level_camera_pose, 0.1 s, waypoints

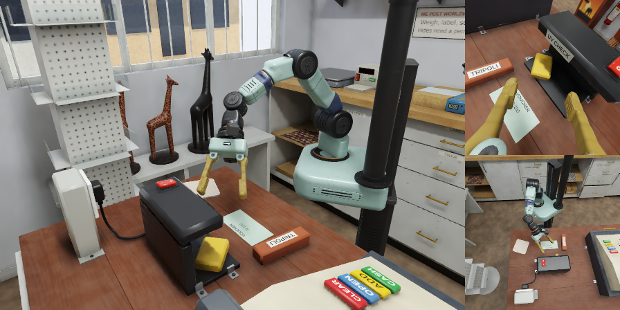R -34 368 619, -16 67 -73, -98 0 21, 80. Camera 472, -1 41 91, 100 3 0
R491592405484567427402500521080

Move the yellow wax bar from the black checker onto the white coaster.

R491600405485567427402499520080
